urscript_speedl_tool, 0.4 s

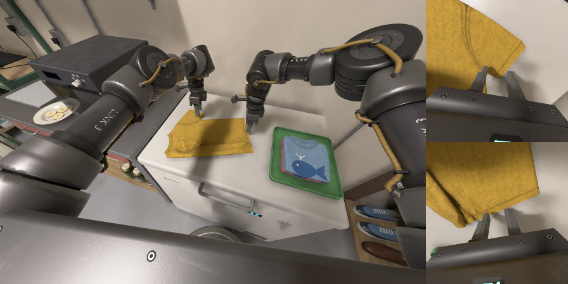R 167 488 471, 0 100 0, 16 0 99, 32. L -76 488 586, -1 100 0, 15 0 99, 40. Base. Camera 524, 0 79 62, 100 0 0

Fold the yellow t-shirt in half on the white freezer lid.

speedl(in_tool([0.039, 0.089, 0.003, 0.00, 0.00, -0.21]), a=5) # right
rq_move(180) # right
speedl(in_tool([0.041, 0.005, 0.002, 0.00, -0.02, -0.22]), a=5) # left
rq_move(162) # left
set_base([0.000, 0.000, 0.000])
